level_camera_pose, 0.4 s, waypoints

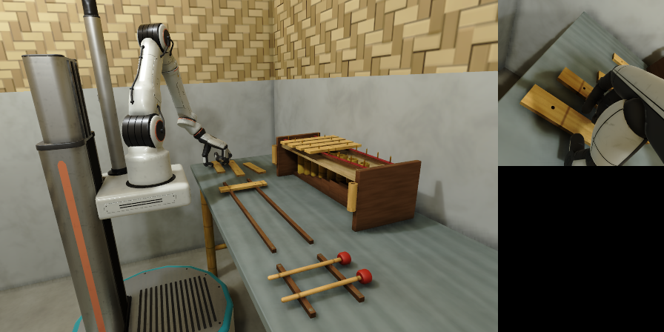R -183 428 1434, 0 100 0, 96 0 28, 24, tips 23 35 155, 23 99 157, 9 62 106, -14 57 93, -31 55 84. Base. Camera 434, -1 29 96, 100 4 0
R454607608500600500596500528024t500500500i500500500m500500500r500500500l500500500 B500500500

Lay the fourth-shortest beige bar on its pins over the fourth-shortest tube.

R453609608500600500596500528023l501500499
